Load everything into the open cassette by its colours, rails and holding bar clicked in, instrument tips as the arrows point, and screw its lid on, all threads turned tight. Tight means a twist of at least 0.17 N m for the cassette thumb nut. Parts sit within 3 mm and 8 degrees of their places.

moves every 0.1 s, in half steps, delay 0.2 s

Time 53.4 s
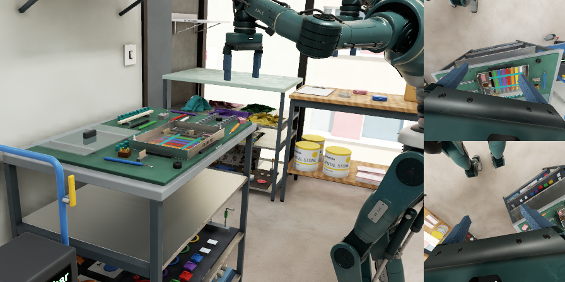C517 R613530604500600500425500433110e657481664 L521546547500600500427500432110e559510484

hold
B501500502
B504502508
B509504517
B513506526
B517507535
B521509542
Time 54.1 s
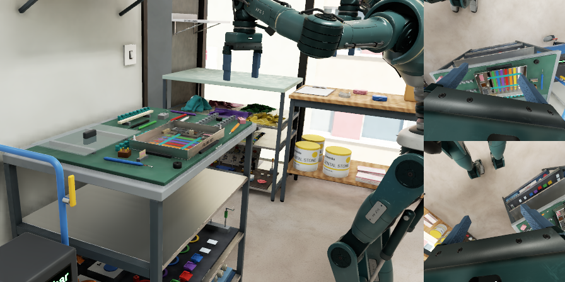C517 R610530604500600500428500431110e649481665 L519545542499600501429500430110e559510481

B525511549
B528513556
B531514562
B534515568
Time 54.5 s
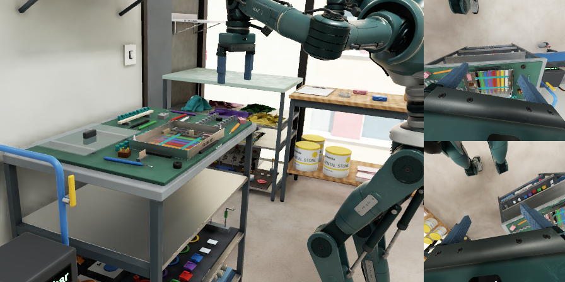C517 R595530599500600500438500422110e624481665 L513545526499600500439500421110e561510469

B536517572
B538518576
B539519579
B540519582
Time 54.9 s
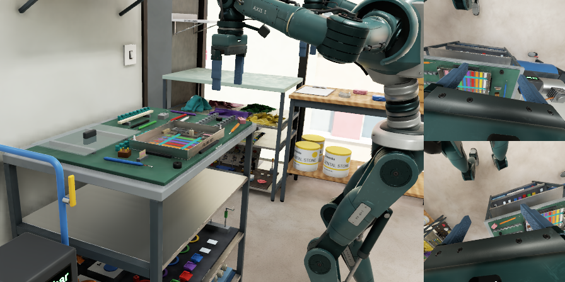C517 R573530588500600500455500411110e587481659 L508545500499600500457500410110e567510454

B540520583
B540520583
B541520582
B540519580
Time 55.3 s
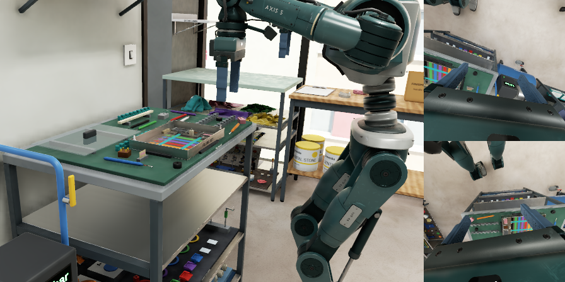C517 R551530570500600500479500402110e547481641 L510545469499600500480500402110e579510438

B538518578
B536517574
B535516571
B533515566
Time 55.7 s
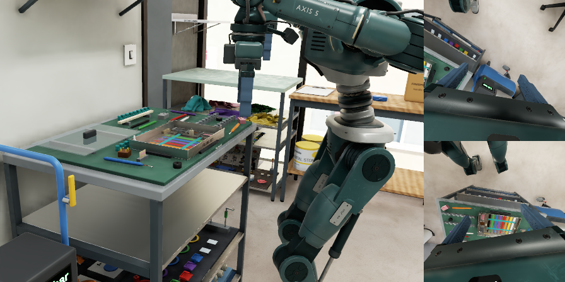C517 R533530544500600500505500400110e514481616 L520546436499600500507500400110e592510426

B530514560
B527512553
B523510546
B519508539
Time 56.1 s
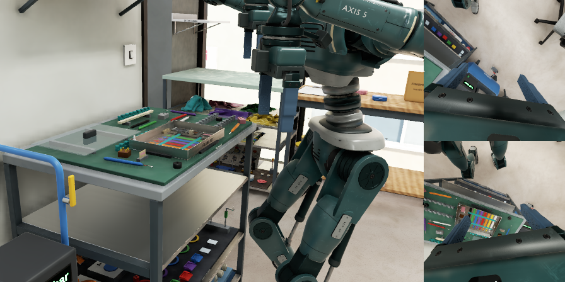C517 R525530526500600501522500402110e493481591 L531546417499600500523500403110e605510419

B515507531
B511505523
B507503514
hold
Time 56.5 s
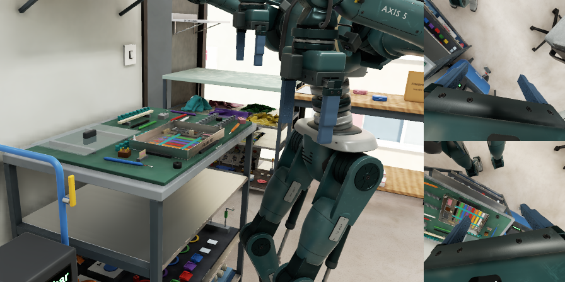C517 R522530514500600501532500405110e484481577 L539546406499600500534500406110e612510416

hold
hold
hold
hold
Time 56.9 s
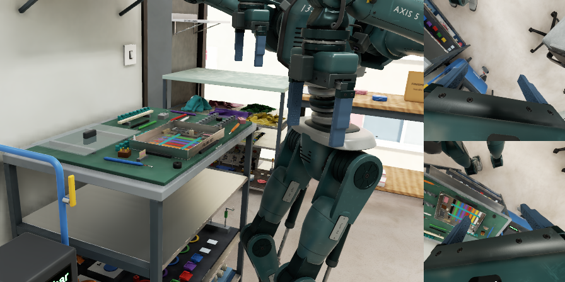C517 R522530512500600500534500406110e483481575 L541545405499600500535500406110e613510416

R488510501500504500460
R474522504500508500460
R452540505500516500460
R430556506500522500460
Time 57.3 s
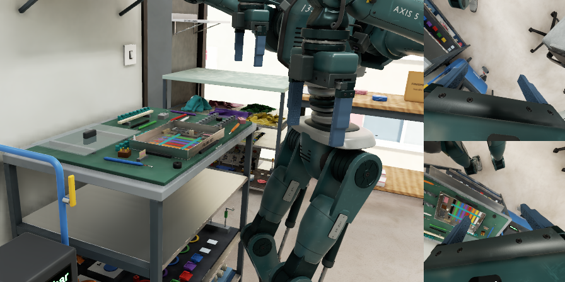C517 R520532512500600500532500405104e482482577 L541546405499600500535500406110e613510416

R415566507500526500460
R412572508500528500460
R410574508500530500467
R408574509500530500500
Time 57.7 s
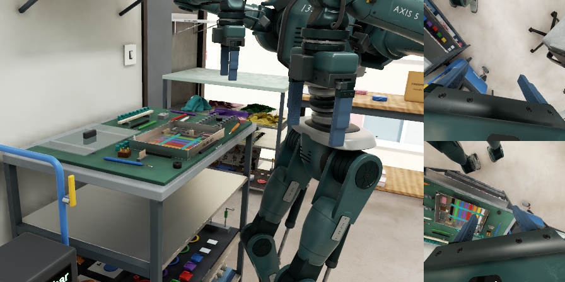C517 R505544514500600501516501401068e478491584 L541546405499600500535500406110e613510416

R408574509500530500500
R410574508498530502500
R410574508498530502500
R410574508500530500500
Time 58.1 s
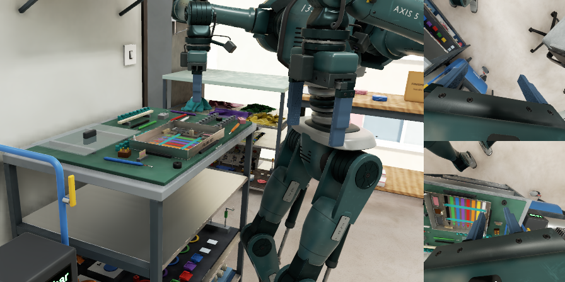C517 R483562516501600500490500401039e476500590 L541546405499600500535500406110e613510416

R408574509500530500500
R412574508500528500500
R423576505500524502500
R439572503500520502500
